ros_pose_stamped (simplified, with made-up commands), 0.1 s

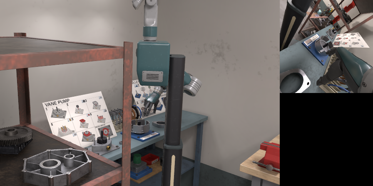R 26 -382 107, 19 -1 -98, 50 86 9, 96, tips 15 -11 123, 24 104 125, 6 104 126, -10 40 66, -21 39 59. Base. Camera 49 1605 706, 3 -97 -23, -100 -3 3
pose: {position: {x: 0.0262, y: -0.3816, z: 0.1069}, orientation: {x: 0.263, y: 0.960, z: 0.018, w: 0.095}}
gripper: {position: 0.0960}
thumb: {thumb_x: 0.0152, thumb_y: -0.0107, thumb_z: 0.1234}
index: {index_x: 0.0237, index_y: 0.1039, index_z: 0.1249}
middle: {middle_x: 0.0065, middle_y: 0.1039, middle_z: 0.1256}
ring: {ring_x: -0.0099, ring_y: 0.0400, ring_z: 0.0659}
little: {little_x: -0.0212, little_y: 0.0394, little_z: 0.0591}
base: {forward: 0.0000, left: 0.0000, turn_left: 0.000}

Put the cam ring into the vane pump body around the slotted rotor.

pose: {position: {x: -0.0085, y: -0.3998, z: 0.0823}, orientation: {x: 0.249, y: 0.966, z: 0.004, w: 0.072}}
thumb: {thumb_x: 0.0153, thumb_y: -0.0101, thumb_z: 0.1234}
index: {index_x: 0.0236, index_y: 0.1040, index_z: 0.1248}
middle: {middle_x: 0.0064, middle_y: 0.1041, middle_z: 0.1255}
ring: {ring_x: -0.0099, ring_y: 0.0399, ring_z: 0.0658}
little: {little_x: -0.0209, little_y: 0.0395, little_z: 0.0591}
base: {forward: 0.0000, left: 0.0001, turn_left: 0.000}
